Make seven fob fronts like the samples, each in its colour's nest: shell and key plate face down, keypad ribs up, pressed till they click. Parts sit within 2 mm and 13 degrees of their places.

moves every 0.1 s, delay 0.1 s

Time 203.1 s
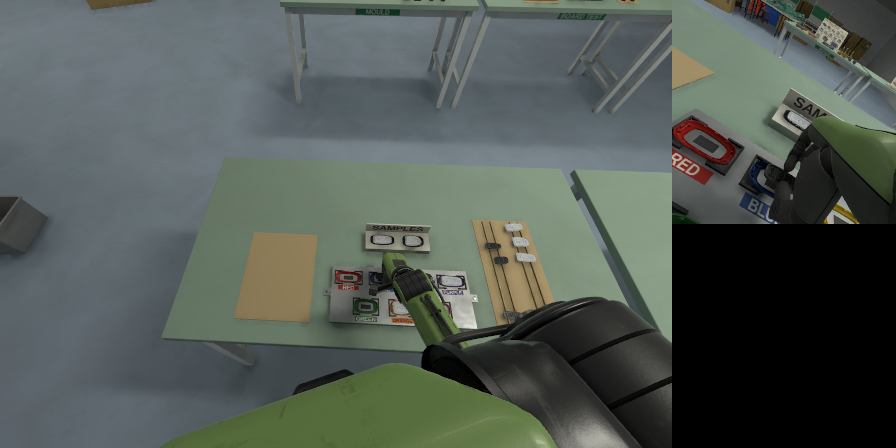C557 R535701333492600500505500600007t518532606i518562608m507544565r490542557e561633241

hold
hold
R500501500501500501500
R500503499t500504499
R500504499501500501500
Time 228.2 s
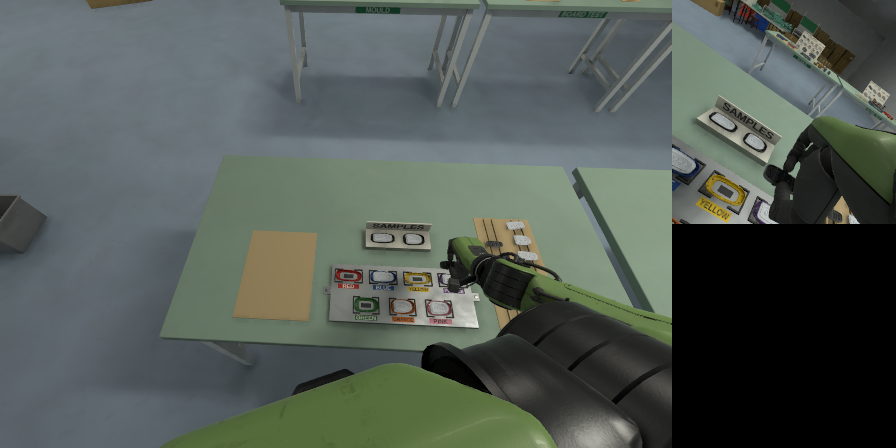C557 R570664325498600507507493600007t518531607i518561608m506544564r490542558e617584251

R493480504
R492481505498499501500
R491482506498499501500
R489484507498499501500
R488485507
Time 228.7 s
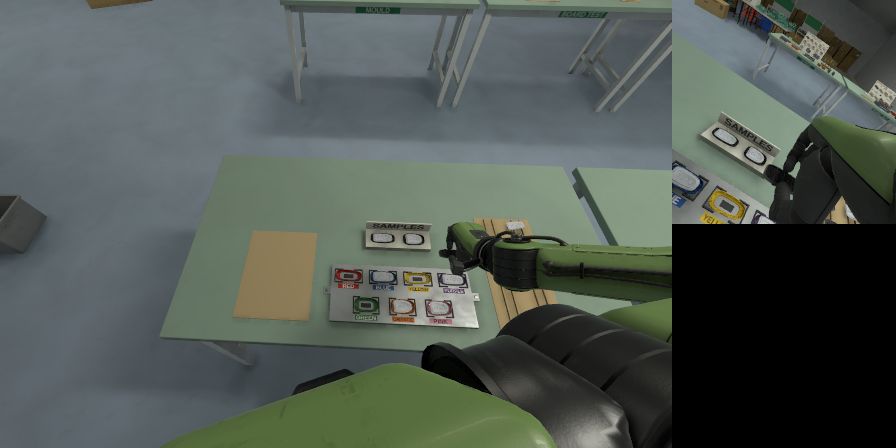C557 R566653328495600504505496600007t518531607i518561608m506544564r490542558e620563272

R487486507498500500500
R488489506
R490493505
R495496503
R498499500500500501500
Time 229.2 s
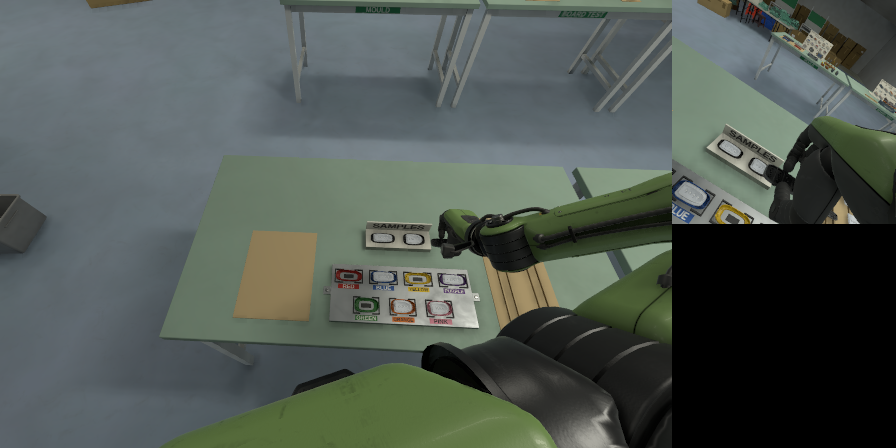C557 R561647331495600501505499600007t518531607i518561608m506544564r490542558e613547292

R500500499
hold
hold
R499503501e499502501
R500507500e499507501
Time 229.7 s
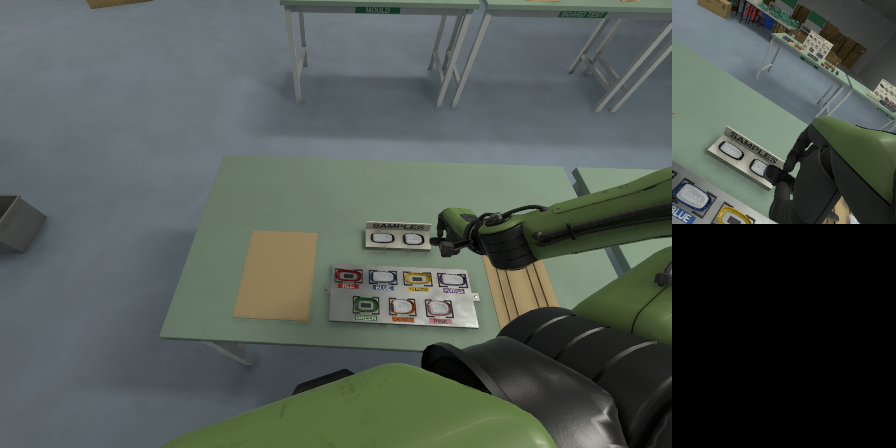C557 R560647331494600501505499600007t518531607i518561608m506544564r490542558e612546293

R500513500e499513501
R500518500e499518501
R500523500e499520502
R499527500e498521503
R499528500e498521503
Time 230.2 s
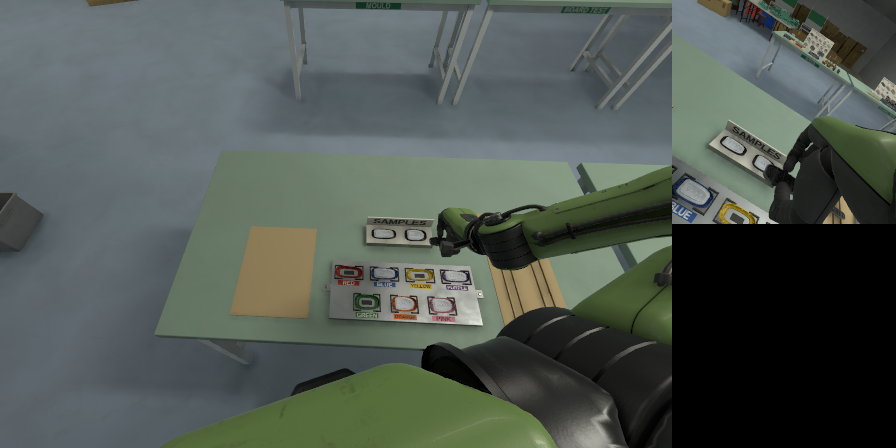C557 R560647331494600501505499600007t518531607i518561608m506544564r490542558e612546293

R499526500e499521502
R498524500e500522501
R498525500e499522501
R498524500e500522501
R498524500e500522500
